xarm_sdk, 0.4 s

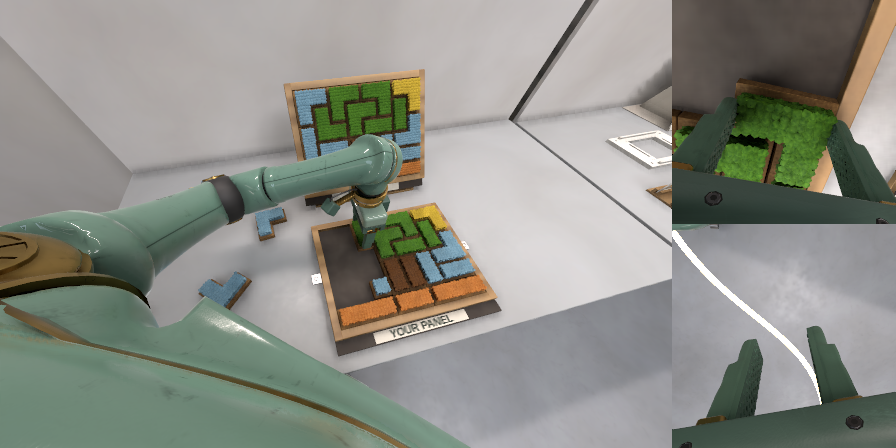R 246 -469 143, 1 0 -100, 96 -29 1, 36. L 453 107 32, 0 0 -100, 77 63 0, 69. Base. Head 26 54. Camera 151 32 485, 52 25 -81, 43 -90 0
right.set_servo_cartesian([246.1, -468.9, 143.2, 179.6, 0.1, 73.4])
right.set_gripper_position(278)
left.set_servo_cartesian([453.3, 107.3, 31.7, -179.9, -0.3, 129.3])
left.set_gripper_position(534)
base.move(0.0, 0.0, 0.0)
head.move(25.7, 54.4)

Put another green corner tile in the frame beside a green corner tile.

right.set_servo_cartesian([246.7, -469.1, 143.0, 179.7, 0.1, 73.4])
left.set_servo_cartesian([453.6, 107.2, 31.2, -180.0, -0.2, 129.3])
left.set_gripper_position(642)
base.move(0.1, -0.1, 0.0)
